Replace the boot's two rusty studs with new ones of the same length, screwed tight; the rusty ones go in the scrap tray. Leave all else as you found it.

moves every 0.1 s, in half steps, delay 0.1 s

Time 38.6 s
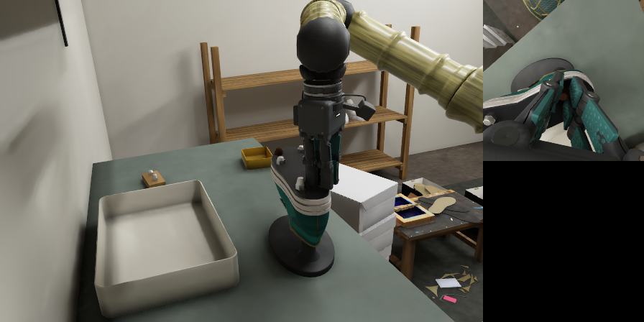C522 R530576421500600500450500413012e558518537

R499500498500450500500
R499500498500484500500
hold
hold
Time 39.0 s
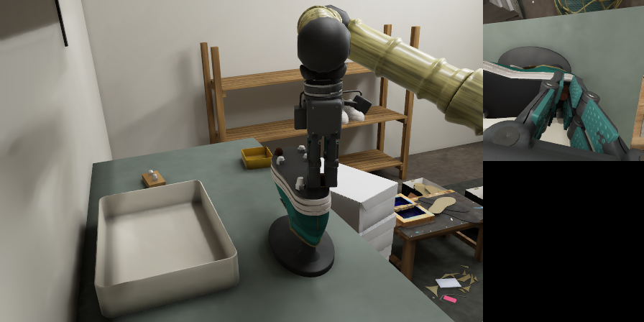C522 R530576421500600500490500400012e556522537

R500500500500500500510
hold
hold
hold
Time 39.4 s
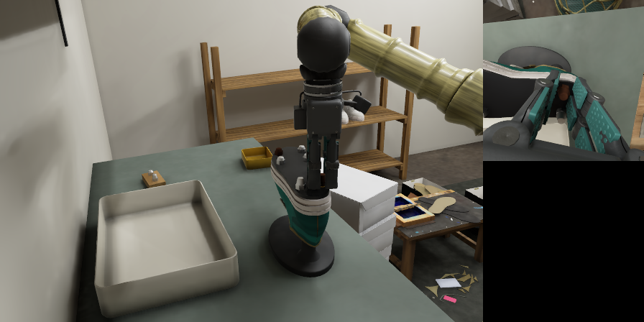C522 R530576421500600500491500400022e556522538

R500494497500506500500
R502476499500520500500e506488501
R502464499500540500500e513474500
R502476499500572500500e519464498
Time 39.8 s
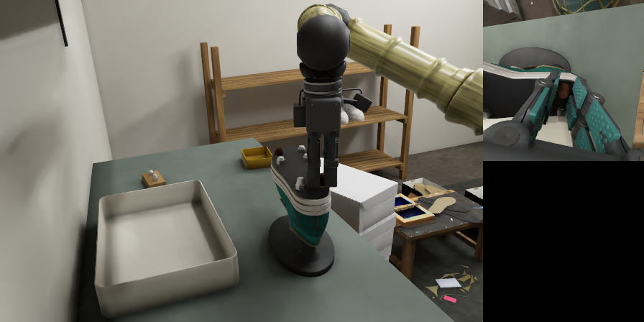C522 R530574421500600500484500401022e557521537

R500494500500598500500e523458497
R500500500500608500500e525456495
R500498500501610502500e525456492
R502498499501610502500
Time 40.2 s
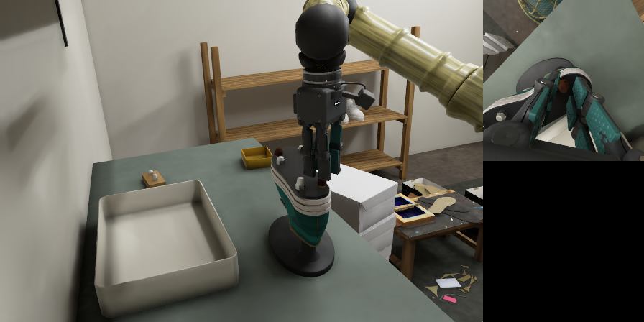C522 R530571421501600500427500432022e561512537

R500500497501610502500e526454491
R499498498501610502500
R500500500501610502500e531450487
R502498499500610503500e531454487
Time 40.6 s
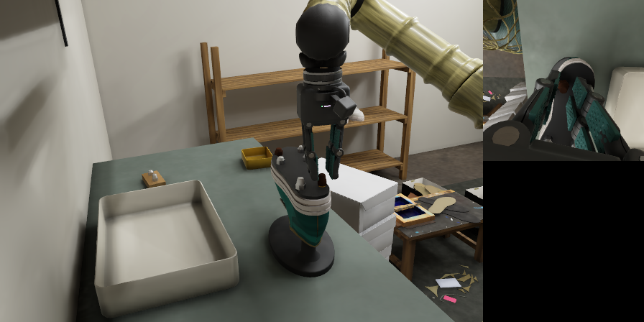C522 R530571420500600500400500508022e567502534

R502498499498610501500
R500500500500610500500e535448479
R500500500501610502500e534448475
R499498498501608502500
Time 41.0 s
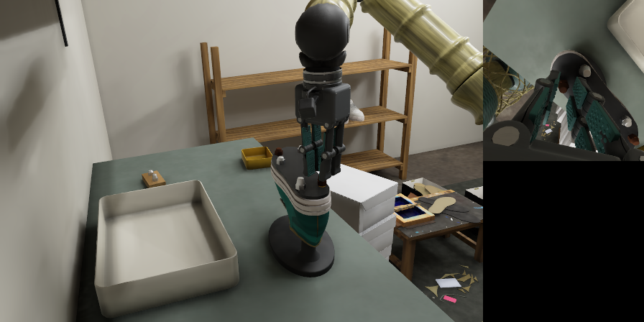C522 R530571421500600500439500579022e574491530

R502502499500598500500e534450472
R502518499500568500500
R500528500500536500500
R498524501500514500500
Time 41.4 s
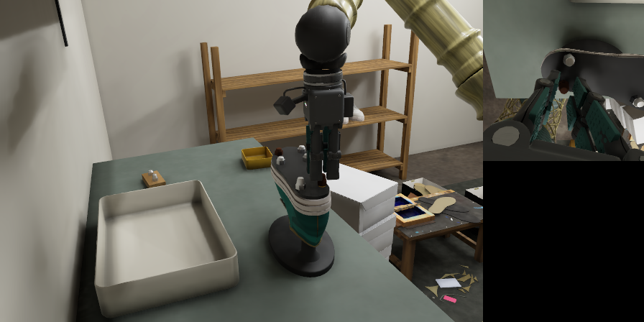C522 R530573420500600500503500600022e580481524

R500512500501504502488
hold
hold
hold
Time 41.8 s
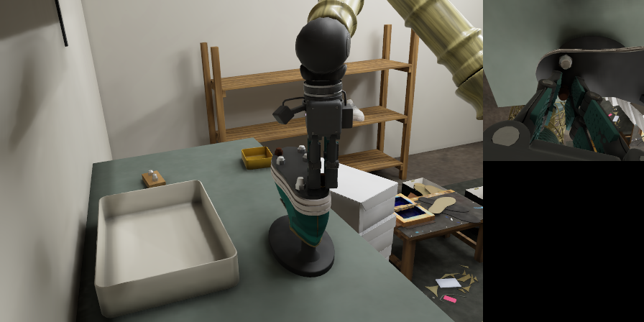C522 R530577420500600500510500599012e580481522

R500500500500488500500e492514509
R499500498499454498497
R499500498499420498500e470546530
R499500498500398500500
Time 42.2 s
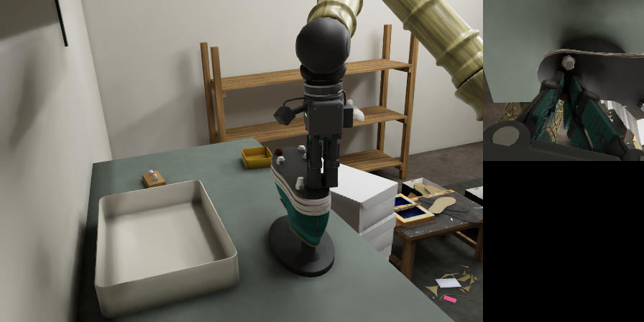C522 R530577420500600500495500600012e578484524

R499500498500390500500e465556529
R499500498499388498500
R499500498499390498500e466556525
R499500498499392498500
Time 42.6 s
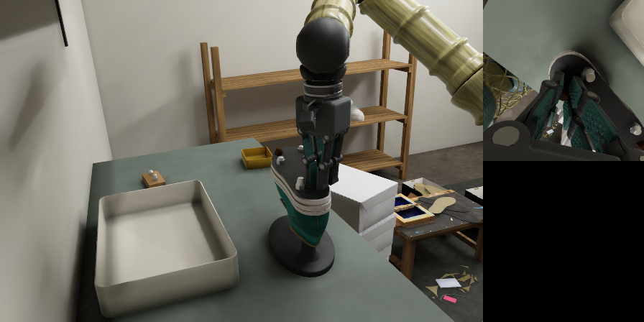C522 R530577421500600500425500567012e571495530

R499500498499392498500e470550520
R499500498499390498500
R499500498499390498500e473550514
R502500499499392498500
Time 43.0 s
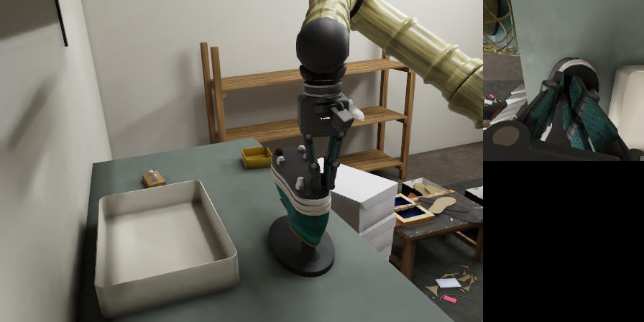C522 R530577421500600500400500491012e565505534

R500500500499392498500e475548510
R502500499500392500500
R500500497499392498500e476548509
R500500497499392498500
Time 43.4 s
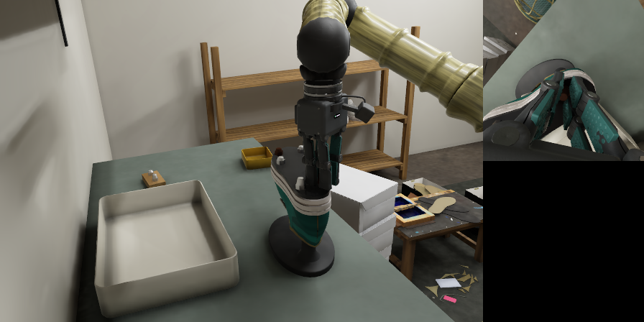C522 R530577421500600500438500421012e560515537

R502500499499392498500e478544505
R502500499499392498500
R502500499499390498500e478546502
R502500499500392500500
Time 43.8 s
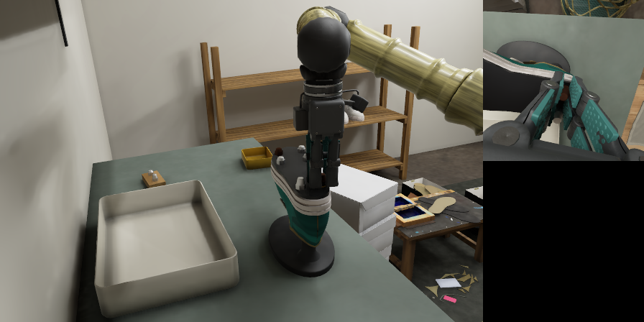C522 R530576421500600500514500401012e555524538

R502498499499396498500e483538498
R502496499500420497500
R500494500500462500500
R500494497500490500500
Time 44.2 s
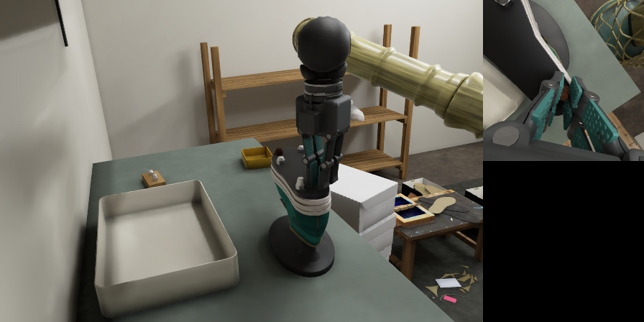C522 R530576421500600500577500436012e552531538

hold
hold
hold
R500500500
